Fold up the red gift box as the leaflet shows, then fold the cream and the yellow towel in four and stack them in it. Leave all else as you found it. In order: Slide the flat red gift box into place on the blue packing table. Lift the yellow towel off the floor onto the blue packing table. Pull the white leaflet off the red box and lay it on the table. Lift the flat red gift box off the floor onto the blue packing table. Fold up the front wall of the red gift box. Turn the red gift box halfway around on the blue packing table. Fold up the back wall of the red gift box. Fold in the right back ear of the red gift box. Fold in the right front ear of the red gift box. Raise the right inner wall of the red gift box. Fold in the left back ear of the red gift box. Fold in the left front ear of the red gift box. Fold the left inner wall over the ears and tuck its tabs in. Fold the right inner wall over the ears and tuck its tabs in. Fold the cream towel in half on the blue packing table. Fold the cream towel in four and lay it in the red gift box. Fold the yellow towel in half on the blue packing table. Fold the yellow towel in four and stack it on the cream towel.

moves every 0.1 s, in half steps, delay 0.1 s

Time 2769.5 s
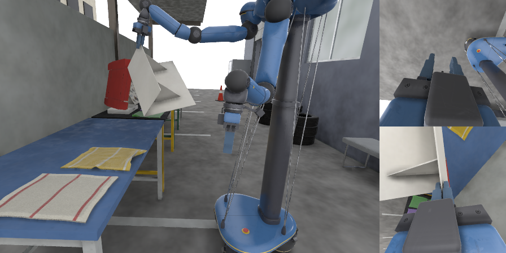C516 R423471566481598499423485438007e505447584 L535566412493599493520509598041e584522481

hold
hold
hold
hold
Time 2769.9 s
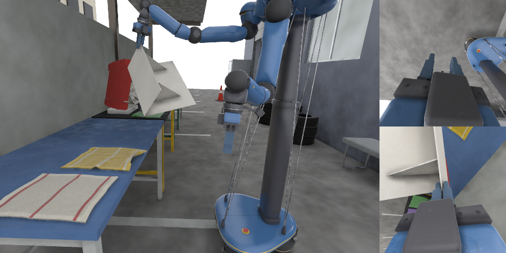C516 R423471566481598499423485438007e505447584 L535566412493599493520509598041e584522481

hold
hold
hold
hold
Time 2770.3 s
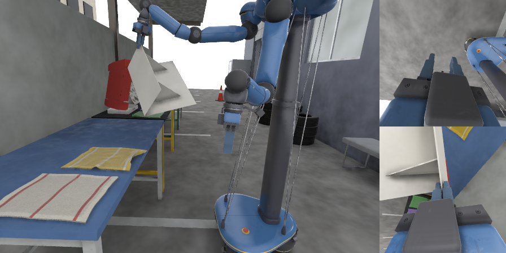C516 R423471566481598499423485438007e505447584 L535566412493599493520509598041e584522481

hold
hold
hold
hold
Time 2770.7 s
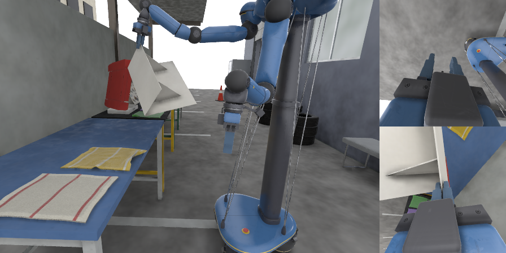C516 R423471566481598499423485438007e505447584 L535566412493599493520509598041e584522481

hold
hold
hold
hold
